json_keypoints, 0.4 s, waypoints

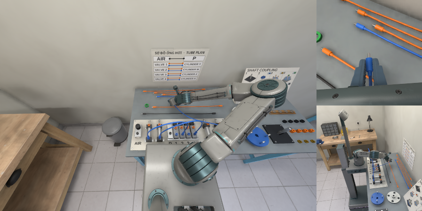R 538 52 75, 52 37 -77, 59 -81 1, 12. Base. Head 0 54. Camera -4 149 760, 58 0 -81, 0 -100 0
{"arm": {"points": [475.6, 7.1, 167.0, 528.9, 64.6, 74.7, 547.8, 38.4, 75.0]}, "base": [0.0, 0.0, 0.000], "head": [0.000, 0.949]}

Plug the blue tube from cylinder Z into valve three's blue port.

{"arm": {"points": [476.7, 26.5, 233.4, 509.2, 48.7, 119.5, 516.7, 29.8, 119.8]}}
